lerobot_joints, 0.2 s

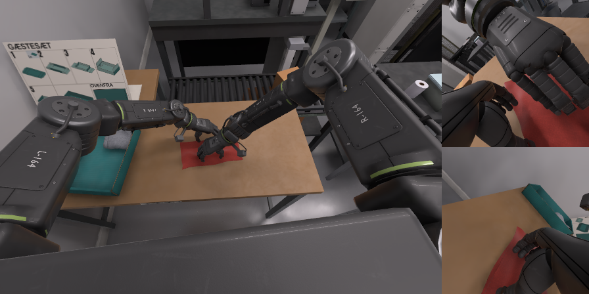R joints 88 12 -146 84 16 13 61, 440 -11 827, 0 3 -100, -5 100 3, 56, tips 12 5 104, 17 74 105, 3 74 105, -11 74 102, -22 74 92. L joints 75 13 -123 60 -32 29 100, 528 0 828, 0 -3 -100, -5 100 -3, 56, tips 13 -5 105, 17 -73 105, 3 -74 105, -11 -74 102, -22 -73 92. Torso joints 817. Base. Head -7 60. Camera 121 -8 1470, 49 -6 -87, -12 -99 0
{"right_j1.pos": 88.1, "right_j2.pos": 11.9, "right_j3.pos": -145.8, "right_j4.pos": 84.5, "right_j5.pos": 15.6, "right_j6.pos": 13.4, "right_j7.pos": 61.4, "right_grip.pos": 70, "right_thumb_x.pos": 12.2, "right_thumb_y.pos": 4.7, "right_thumb_z.pos": 104.3, "right_index_x.pos": 17.4, "right_index_y.pos": 73.8, "right_index_z.pos": 105.3, "right_middle_x.pos": 3.5, "right_middle_y.pos": 73.6, "right_middle_z.pos": 105.3, "right_ring_x.pos": -11.0, "right_ring_y.pos": 73.6, "right_ring_z.pos": 101.7, "right_little_x.pos": -22.5, "right_little_y.pos": 74.0, "right_little_z.pos": 92.0, "left_j1.pos": 74.9, "left_j2.pos": 13.3, "left_j3.pos": -122.8, "left_j4.pos": 59.6, "left_j5.pos": -32.5, "left_j6.pos": 29.5, "left_j7.pos": 99.8, "left_grip.pos": 69, "left_thumb_x.pos": 12.7, "left_thumb_y.pos": -4.9, "left_thumb_z.pos": 104.6, "left_index_x.pos": 17.3, "left_index_y.pos": -73.5, "left_index_z.pos": 104.8, "left_middle_x.pos": 3.5, "left_middle_y.pos": -73.5, "left_middle_z.pos": 104.9, "left_ring_x.pos": -10.6, "left_ring_y.pos": -74.1, "left_ring_z.pos": 102.4, "left_little_x.pos": -22.3, "left_little_y.pos": -72.9, "left_little_z.pos": 91.8, "t1.pos": 817.4, "forward.pos": 0.0, "left.pos": 0.0, "turn_left.pos": 0.0, "pan.pos": -6.8, "tilt.pos": 60.2}

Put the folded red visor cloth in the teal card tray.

{"right_j1.pos": 87.2, "right_j2.pos": 11.7, "right_j3.pos": -145.3, "right_j4.pos": 83.6, "right_j5.pos": 13.5, "right_j6.pos": 13.3, "right_j7.pos": 63.1, "right_grip.pos": 70, "right_thumb_x.pos": 12.2, "right_thumb_y.pos": 4.6, "right_thumb_z.pos": 104.3, "right_index_x.pos": 17.3, "right_index_y.pos": 73.9, "right_index_z.pos": 105.3, "right_middle_x.pos": 3.5, "right_middle_y.pos": 73.8, "right_middle_z.pos": 105.3, "right_ring_x.pos": -10.9, "right_ring_y.pos": 73.8, "right_ring_z.pos": 101.8, "right_little_x.pos": -22.7, "right_little_y.pos": 75.8, "right_little_z.pos": 91.9, "left_j1.pos": 74.4, "left_j2.pos": 12.2, "left_j3.pos": -123.3, "left_j4.pos": 58.7, "left_j5.pos": -32.7, "left_j6.pos": 29.0, "left_j7.pos": 100.3, "left_grip.pos": 69, "left_thumb_x.pos": 12.8, "left_thumb_y.pos": -4.7, "left_thumb_z.pos": 104.6, "left_index_x.pos": 17.2, "left_index_y.pos": -73.7, "left_index_z.pos": 104.8, "left_middle_x.pos": 3.5, "left_middle_y.pos": -73.7, "left_middle_z.pos": 104.9, "left_ring_x.pos": -10.6, "left_ring_y.pos": -74.3, "left_ring_z.pos": 102.4, "left_little_x.pos": -22.7, "left_little_y.pos": -73.4, "left_little_z.pos": 91.8, "t1.pos": 818.5, "forward.pos": 0.0, "left.pos": -0.2, "turn_left.pos": 0.0, "pan.pos": -6.9, "tilt.pos": 60.1}
